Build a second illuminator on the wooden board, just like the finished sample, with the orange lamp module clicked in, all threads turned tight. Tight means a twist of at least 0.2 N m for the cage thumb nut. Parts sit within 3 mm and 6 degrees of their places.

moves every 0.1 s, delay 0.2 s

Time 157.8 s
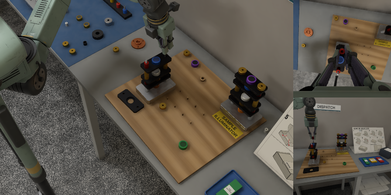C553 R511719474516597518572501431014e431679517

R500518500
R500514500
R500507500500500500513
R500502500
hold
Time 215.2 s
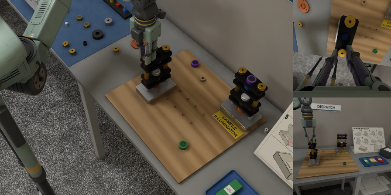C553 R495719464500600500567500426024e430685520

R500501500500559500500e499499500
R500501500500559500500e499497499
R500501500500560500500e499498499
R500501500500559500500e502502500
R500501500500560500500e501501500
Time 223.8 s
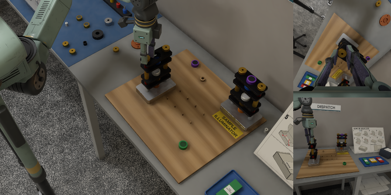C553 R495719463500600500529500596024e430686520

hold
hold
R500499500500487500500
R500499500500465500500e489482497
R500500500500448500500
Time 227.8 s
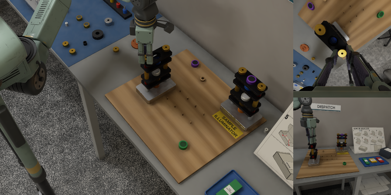C553 R495719464500600500481500402024e430685520

R500500500500559500500e500500500
R500500500500560500500e500499499
R500500500500560500500e499497499
R500500500500560500500e499497499
R500500500500558500500e501501500
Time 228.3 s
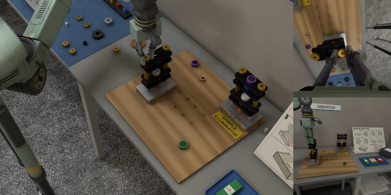C553 R495719464500600500405500467024e430685520

R500500500500559500500e500500500
R500500500500560500500e501502501
R500501500500560500500e500500500
R500501500500560500500e500501500
R500501500500560500500e501502500
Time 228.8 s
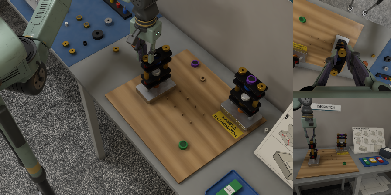C553 R495720463500600500424500565024e430685520

R500501500500559500500e499500501
R500501500500560500500e502504501
R500501500500548500500
R500501500500525500500
R500501500500507500500
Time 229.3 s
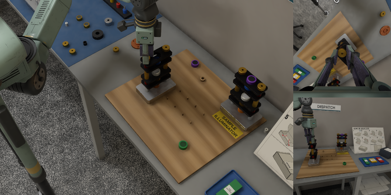C553 R495720463500600500507500600024e430685520

hold
hold
R500500500500500500510
hold
hold
hold
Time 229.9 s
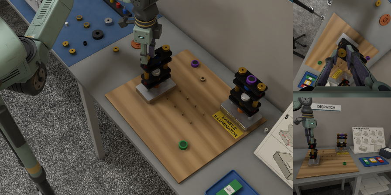C553 R495720463500600500530500595024e431688520

hold
hold
R500500500500487500500
R500500500500465500500
R500500500500448500500e485474495
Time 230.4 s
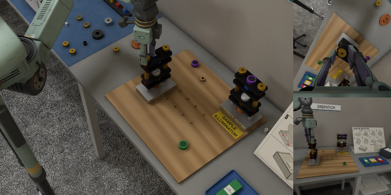C553 R495720463500600500529500596034e431688520

R500499500500443500500
R500499500500440500500e487477494
R500500500500441499500e494491498
R501500500500441499500e499501501
R500500501500441500500e500502501
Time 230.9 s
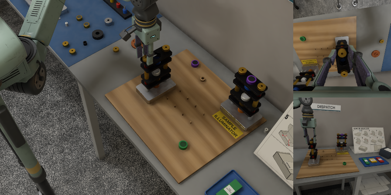C553 R495719463500600500441499580034e426677517

R500500501500441500500e498498499
R500500500500441500500e499499500
R500500500500442500500e500501501
R500500500500442500500e499499500
R500500500500442500500e499500500
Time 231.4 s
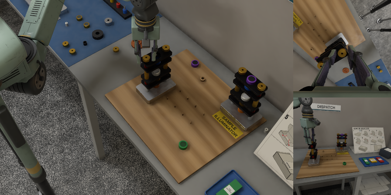C553 R495720463500600500401500488034e425676517

R500500500500442500500e500502501
R500500500500442500500e500500500
R500500500500441500500e500500500
R500500500500440500500e500501501
R500500500500441500500e499499500
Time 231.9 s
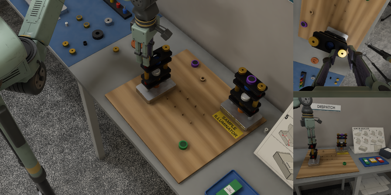C553 R495720464500600500459500409034e425676517

R500500500500441500500e500500500
R500500500500440500500e500501501
R500500500500441500500e500500500
R500500500500441500500e500500500
R500500500500440500466e501501500
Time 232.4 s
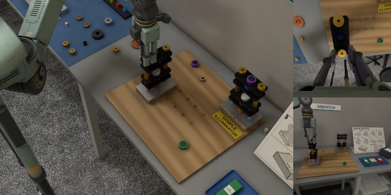C553 R496720464500600500558500419034e425676517

R500500500500442500500e500500500
R500500500500454500500
R500500500500476500500
R500499499500505500500
R500500500500534500500e510519506
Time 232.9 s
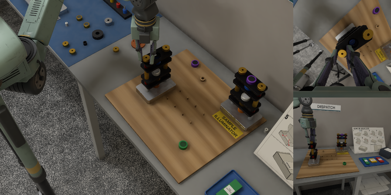C553 R495720464500600500600500498025e425675517

R500500500500552500500e511521507
R500500499500559500500
R500500499500560500500
R500500499500560500500e507512502
R500500500500559500500e501502500
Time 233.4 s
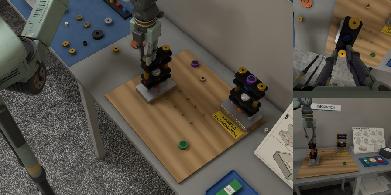C553 R495720464500600500575500434024e428682519

R500500500500559500500e498497499
R500500500500560500500e501502500
R500500500500559500500e500500500
R500500500500558500500e501500500
R500500500500559500500e501501500
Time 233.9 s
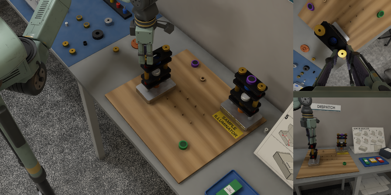C553 R496720464500600500480500402024e430685520

R500500500500559500500e499499500
R500500500500559500500e501501500
R500500500500560500500e501500500
R500500500500560500500e499497499
R500500500500560500500e499498499
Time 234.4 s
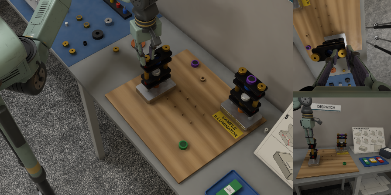C553 R496720463500600500405500468024e430685520

R500500500500560500500e499498499
R500500500500560500500e501500500
R500500501500559500500e501502501
R500500501500559500500e500500500
R500500500500560500500e501502500
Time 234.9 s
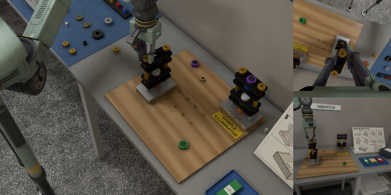C553 R495720463500600500425500566024e429684520

R500500500500559499500e500500500
R501500500500559499500e504507501
R501500500500547500500
R501500500500524500500
hold
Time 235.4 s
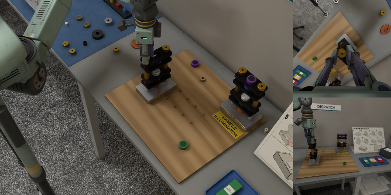C553 R495720463500600500519500598024e430686520

hold
R501500500500500499510
hold
R501499500
R500499500500499500500
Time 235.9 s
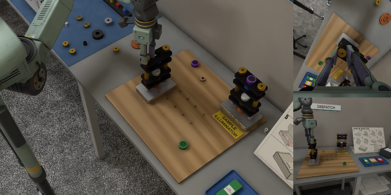C553 R495720463500600500531500595027e432688520

R500499500500496500500
R500500500500477500500
R500500500500457500500
R499500500500446500500
R500500500500444500500e484471493
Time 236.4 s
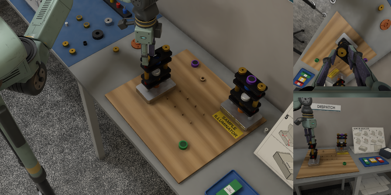C553 R496720463500600500511500599034e431687520

R500500500500442500500e489480495
R500500500500443500500e494489497
R500500500499443500500e499500500
R500500500500442500500e498498500
R500500500500442500500e499500500
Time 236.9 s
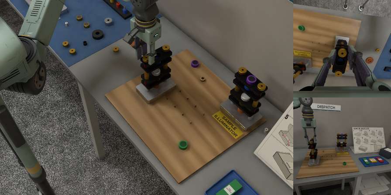C553 R496720463500600500423500564034e426676517

R500500500500443500500e501503501
R500500501500443500500e500502501
R500500501500444500500e500499500
R500500500500443500500e500500500
R500500500500443500500e498497499
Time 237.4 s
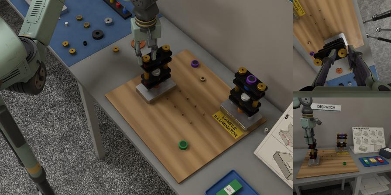C553 R496720464500600500405500468034e425677517

R500500500500442500500e500500500
R500499500500442500500e501503501
R500500500500444500500e500500500
R500500500500443500500e500500500
R500500500500443500500e499498499
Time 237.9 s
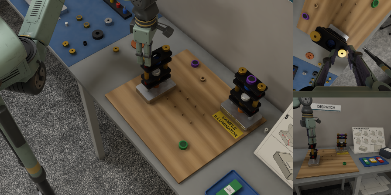C553 R496720464500600500477500403034e425677518

R500500500500443500500e500500500
R500500500500444500500e502503501
R500500500500442500466e501501500
R500500500500443500500e500499499
R500500500500447500500e499497499
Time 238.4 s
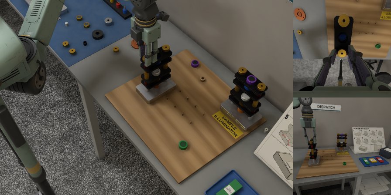C553 R496720463500600500570500428034e425677518

R500500500500466500500
R500500499500489500500e502502500
R500500499500520500500
R500500499500544500500
R500500499500556500500
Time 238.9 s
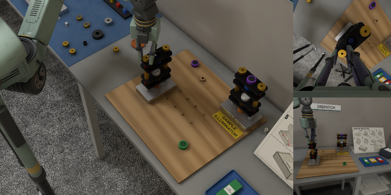C553 R495720464500600500597500478024e425676517

R500500499500558500500e511518504
R500500499500558501500e508512502
R500500500500557501500e503503500
R500500500500557500500e499498499
R500500500500557500500e497495499
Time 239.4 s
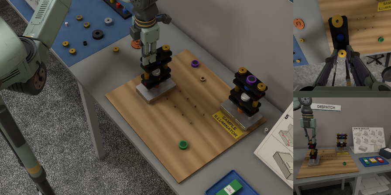C553 R496720464500600500538500407024e430685520

R500500500500558500500e500500500
R500500500500558500500e499498500
R500500500500557500500e501501500
R500500500500556500500e500500500
R500500500500557500500e502504501
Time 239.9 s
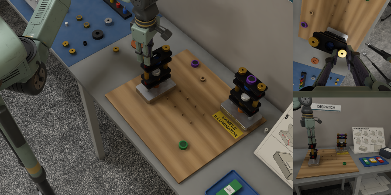C553 R496720463500600500441500419024e429684520

R500500500500557500500e502502500
R500500500500558500500e500500500
R500500501500556500500e501501500
R500500501500557500500e499498500
R501500501500557500500e500500500
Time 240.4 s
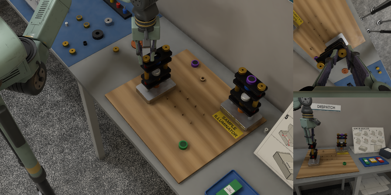C553 R495720463500600500400500507024e430685520

R501500501500557500500e500499499
R501500501500556500500e499499500
R501501500500557499500e501501500
R501501500500558499500e499499500
R501501500500557499500e502505501
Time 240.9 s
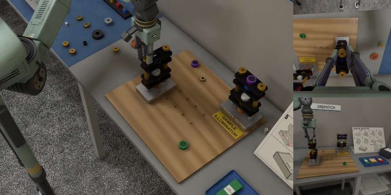C553 R495720463499600500452500588024e430685520

R501501500500554500500e504507501
R501501500500535500500
hold
hold
R501500500
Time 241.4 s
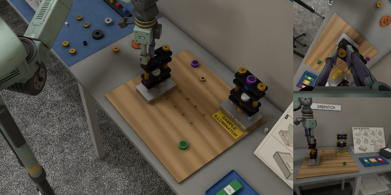C553 R495720463499600500529500596024e431687520

R501500500500502499500
R501500500500509499500
R501500500500515500500
R501500500500512500500
hold
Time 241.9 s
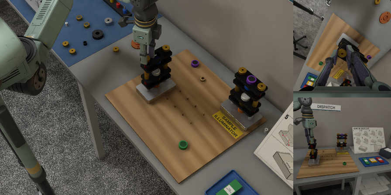C553 R495720463500600500537500593024e431688520

hold
R500500500500501500513
hold
hold
hold
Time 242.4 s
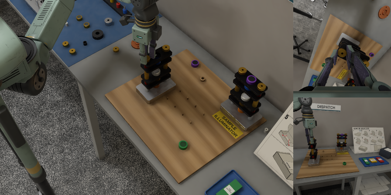C553 R495720463500600500543500590027e432689520

hold
hold
R500494500
R502488501
R509484507500498500500
R518485514500495500506e505489494
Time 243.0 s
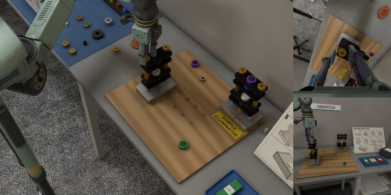C553 R495718463500600500544500590037e432689520

R530488523500492500500e508490493
R539490530500490500500
R544496534501488500500
R545503534501487499500
R544511534501485499500
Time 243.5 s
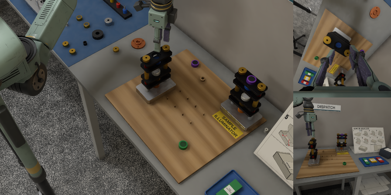C553 R509712474499600499532501595043e436684517

R543519533500483499500
R540527530501482499500
R536534527501482499500
R531542523501482499500
R525547520501483499500
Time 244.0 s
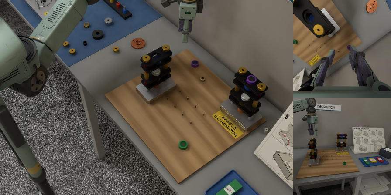C553 R531720490499600500505500600043e447687512

R520552516501484499500
R515554511501486499500
R510557507500487499500
R506553504500490499500
R503542503500493499500
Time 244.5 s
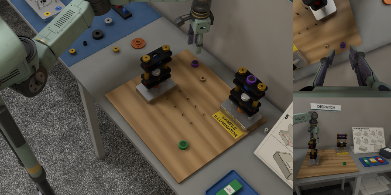C553 R541745499499600500477500597043e453698511

R501528500500495500500
R500513500
hold
hold
hold
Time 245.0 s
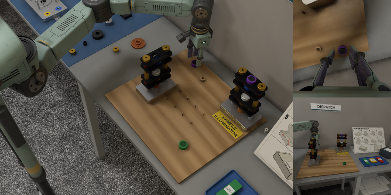C553 R543761500500600500467500594043e454707513

R501504500
R501508500
R501511500
R500509500500500499460
R500506500500500499460
R500503501500500500460
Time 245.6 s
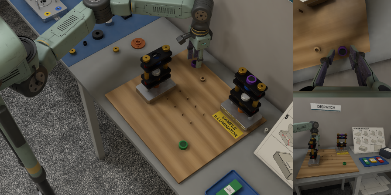C553 R543764500500600500467500594043e454708513

R500501500500500500464
hold
hold
hold
R500493500
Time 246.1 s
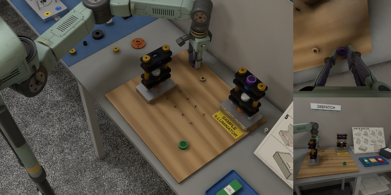C553 R543765500500600500467500594028e453709513

R500482500
R499466499
R496455497
R493448495
R490448493500499501500
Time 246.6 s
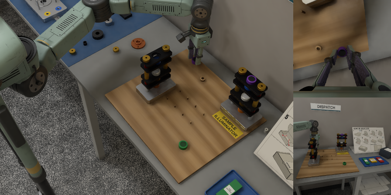C553 R543761500501600500467500594028e453706513

R486449489
R482452486
R478453483500500500500
R474456480500499500500
R471462477
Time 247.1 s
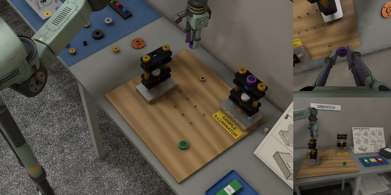C553 R537732495500600500466500594028e450692512

R467467474
R464474472
R461479470
R460490469
R461498470499499501500
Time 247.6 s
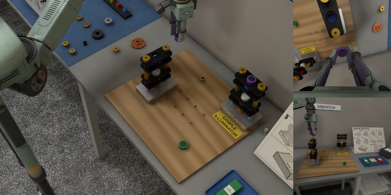C553 R521713483501600501466500594028e441682513

R471506478
R481509485
R491508492
hold
hold
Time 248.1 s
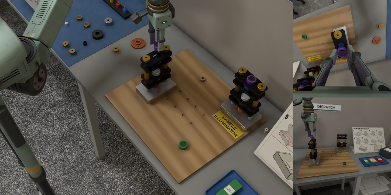C553 R505712470501600500465500594028e433681517

hold
R500506500
R500512500
R500514500
R500513500
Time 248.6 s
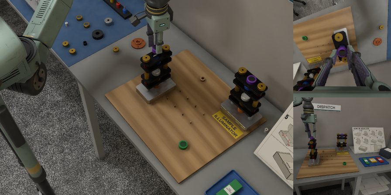C553 R504714469500600500465500594028e432681517

R500511500
R500508500
R499504500
R500502500
hold
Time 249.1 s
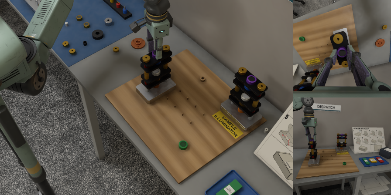C553 R504720469500600500465500594028e432684519

hold
R500500500500500500513
hold
hold
hold
hold
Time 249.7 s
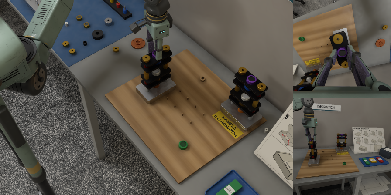C553 R504720470500600500465500594031e432685519

hold
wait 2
R500493500
R499485499
R493479494
R485477488501500500540
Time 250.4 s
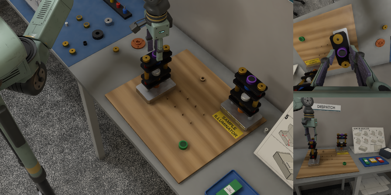C553 R504719470500600500465500594041e432684518

R473476480501500500540
R465476474500500500540
R460479470499500500539e485482496
R461483469
R469490475500500501500
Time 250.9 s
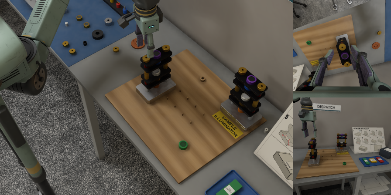C553 R494708462501600501465500594053e429677517

R479495483
R489498492
hold
hold
hold
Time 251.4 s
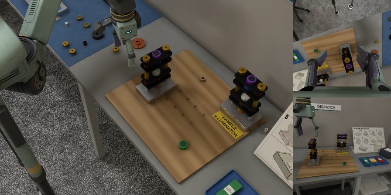C553 R480703451501600501465499594085e424672515

hold
hold
hold
hold
hold
